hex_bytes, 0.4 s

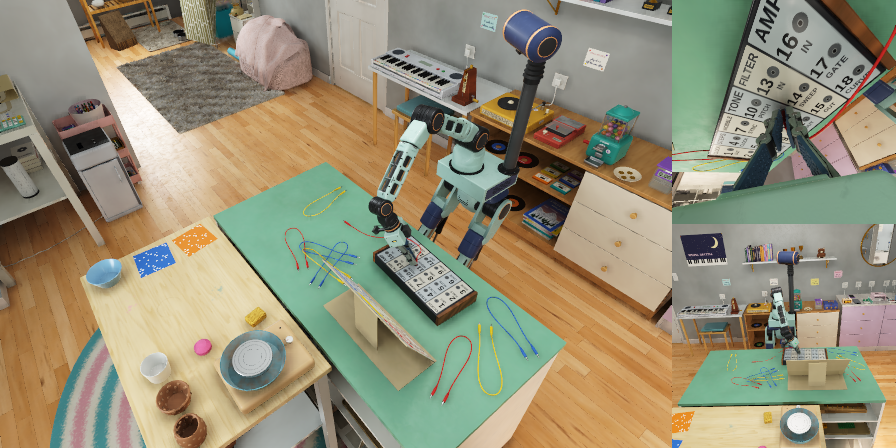R 220 1260 1122, 44 89 -9, 21 0 98, 8. Base. Camera 1342, -4 68 73, 100 6 0

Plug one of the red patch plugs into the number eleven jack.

7F58008057F6804805DD0800800800
